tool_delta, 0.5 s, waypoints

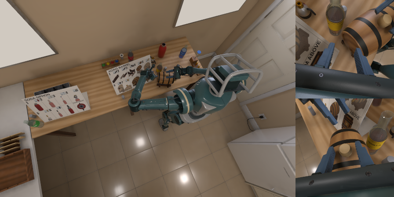R 272 1191 608, -82 58 6, 4 -4 100, 46. L 149 1202 612, 47 78 40, 64 1 -77, 45. Base. Camera 1380, 7 95 29, 100 -7 0

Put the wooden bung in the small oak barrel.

R523503459500500500500 L499500454 B500499500
